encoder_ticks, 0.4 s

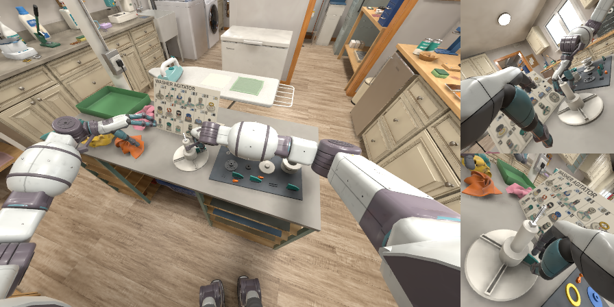R joints 69 25 -79 98 23 -62 57, 706 95 60, 9 4 -99, 93 37 10, 19, tips 21 38 153, 34 77 155, 9 77 155. L joints 40 46 -14 79 117 -69 -75, 717 346 174, 22 -55 -80, -31 74 -60, 119, tips 21 14 152, 30 -130 154, 6 -130 154. Torso joints 533. Base. Head -6 52. Camera 148 -8 702, 61 -7 -79, -11 -99 0
2838,2331,1154,3159,2313,1339,2698,19,21,38,153,34,77,155,9,77,155,2502,2568,1886,2946,3378,1261,1195,119,21,14,152,30,-130,154,6,-130,154,533,0,0,2048,1977,2643

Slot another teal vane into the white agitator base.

2910,2441,1101,3224,2536,1500,2430,18,21,39,153,34,77,154,9,78,154,2502,2568,1886,2946,3378,1260,1195,119,21,14,152,30,-130,154,6,-130,154,533,0,0,2048,1977,2643
